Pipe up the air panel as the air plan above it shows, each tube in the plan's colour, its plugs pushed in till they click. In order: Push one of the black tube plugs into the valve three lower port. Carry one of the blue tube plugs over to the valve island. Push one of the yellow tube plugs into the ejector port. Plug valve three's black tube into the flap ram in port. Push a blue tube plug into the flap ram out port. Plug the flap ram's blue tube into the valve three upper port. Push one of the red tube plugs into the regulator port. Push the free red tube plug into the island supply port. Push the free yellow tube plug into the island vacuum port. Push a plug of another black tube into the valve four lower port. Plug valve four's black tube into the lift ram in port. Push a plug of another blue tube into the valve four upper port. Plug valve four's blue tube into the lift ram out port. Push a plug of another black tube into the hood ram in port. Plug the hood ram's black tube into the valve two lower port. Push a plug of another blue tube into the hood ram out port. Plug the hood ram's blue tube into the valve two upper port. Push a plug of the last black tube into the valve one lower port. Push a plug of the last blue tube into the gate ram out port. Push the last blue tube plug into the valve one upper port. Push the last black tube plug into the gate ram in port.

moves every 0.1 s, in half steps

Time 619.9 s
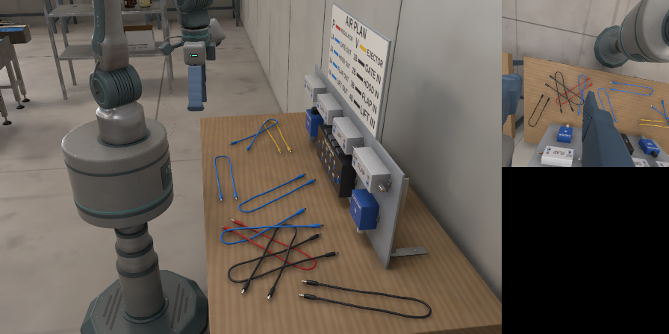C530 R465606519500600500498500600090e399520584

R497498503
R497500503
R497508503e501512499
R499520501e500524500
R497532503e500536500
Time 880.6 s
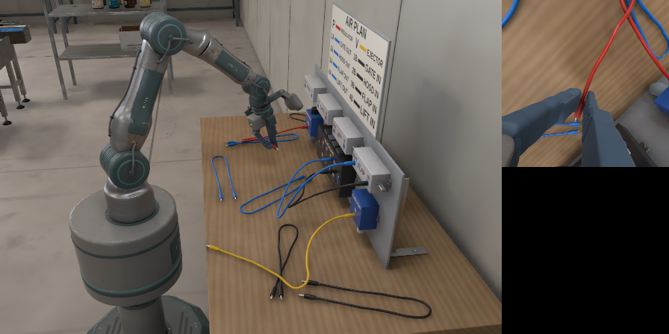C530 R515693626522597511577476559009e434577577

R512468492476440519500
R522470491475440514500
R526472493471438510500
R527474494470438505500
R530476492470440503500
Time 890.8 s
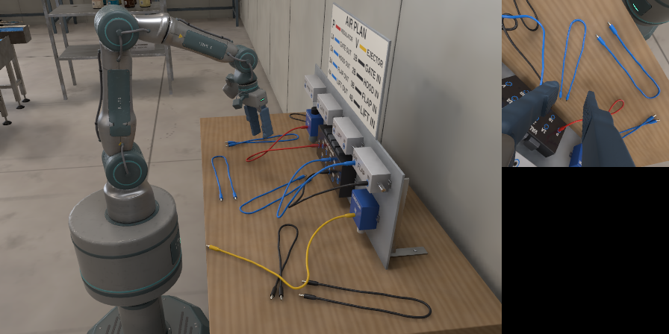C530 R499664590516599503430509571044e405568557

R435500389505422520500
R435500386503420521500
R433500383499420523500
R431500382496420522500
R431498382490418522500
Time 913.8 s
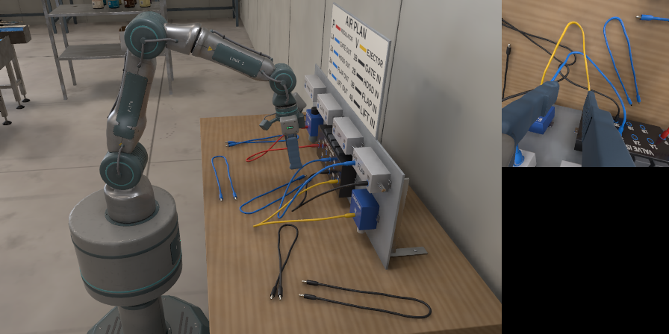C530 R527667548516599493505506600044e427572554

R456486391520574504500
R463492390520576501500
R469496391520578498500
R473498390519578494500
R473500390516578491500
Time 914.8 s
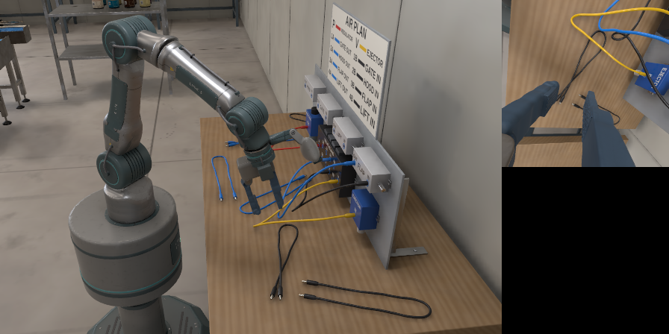C530 R512667489530595500595470507044e420571539

R503572425501564483500
R515596457498552486500
R521602484498532491500
R520592498497512497500
R514578504
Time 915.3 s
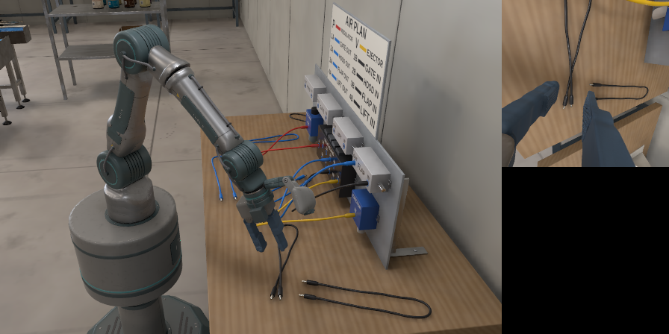C530 R516691477537592488587461470044e429576531

R507562505
R503542503
R500526503
R499512501
hold
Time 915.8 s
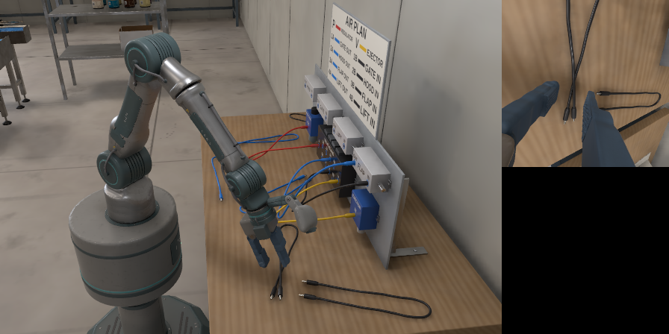C530 R517702478537592488587461471044e435579527

R499498501
hold
hold
R491500484500500500467
R485506468500498500500
R482508462500496500500
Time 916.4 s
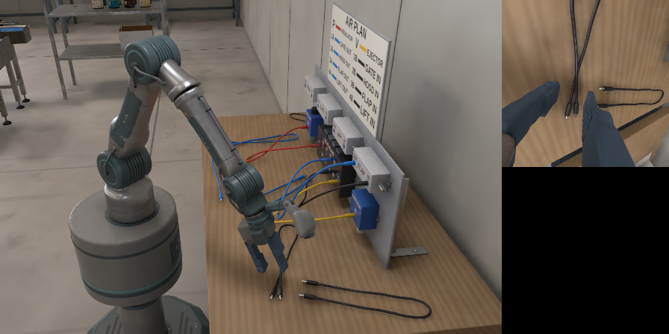C530 R516703473538592488587461471037e436580525

R484508464
R483508467500498500500
R485508468500496500500
R487508474
R487508477
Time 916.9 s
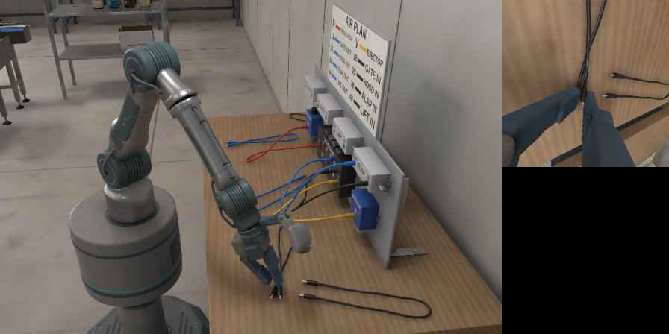C530 R512706464538592490588461474011e436582519

R491506481497498500500
R491506484
R493508490
R496508496500500500500
R499510499
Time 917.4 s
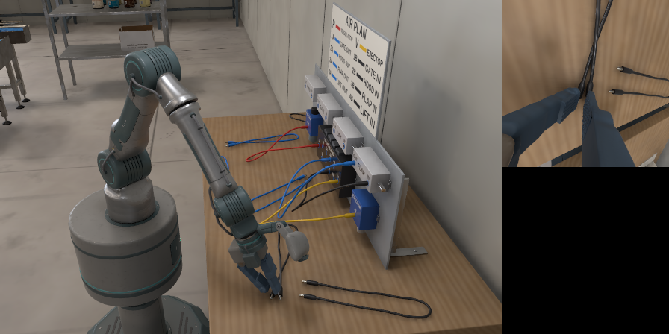C530 R511709461538592489588461475011e437584516

R499512501
R499512501
R497510503
R497506503
hold
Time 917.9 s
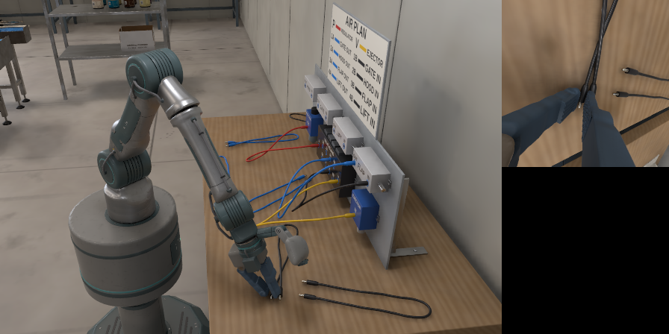C530 R511712461538592489588461475011e438585515

hold
R499500501
R499502501
R496504501500502500500
R491506502500506500500
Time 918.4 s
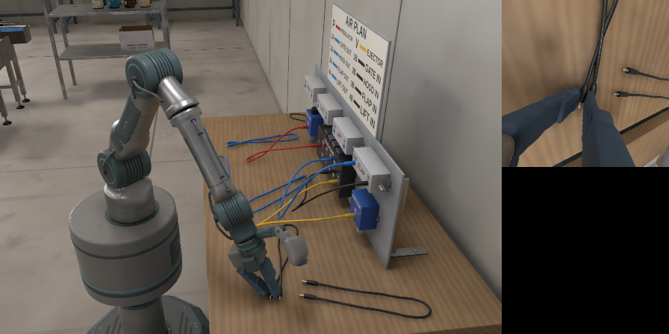C530 R510712461538592489588460474011e438585515

R486506505500508500500
R481506506500510500500
R481504506500510503500
R481500506499510501500
R482502510500508500500
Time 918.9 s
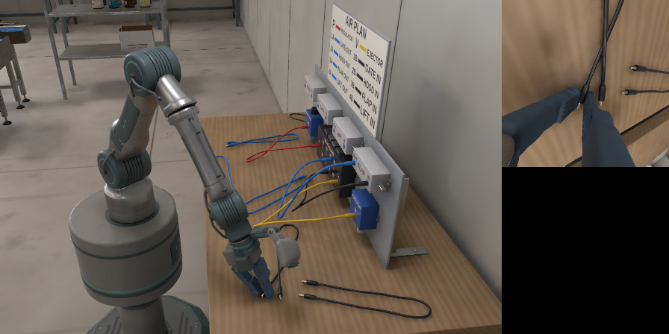C530 R506714462537592486586461466011e437584516

R489506518500506500500
R499506525
R505506533
R510506532
R511506525
